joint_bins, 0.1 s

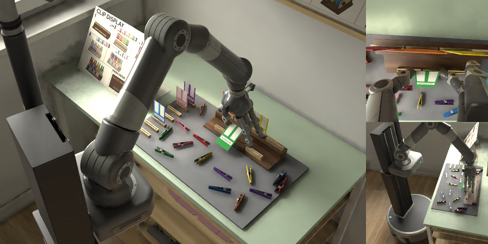R joints -22 40 -11 99 -2 44 74, 633 137 85, 8 -1 -100, 21 -98 2, 59, tips 0 -42 176, 30 103 174, 0 40 178, -30 95 176. Torso joints 731. Base. Camera -231 -852 1361, 38 61 -69, 84 -54 0

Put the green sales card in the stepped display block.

134 115 131 147 137 105 127 74 128 128 128 128 128 128 128 128 128 128 128 128 128 128 128 128
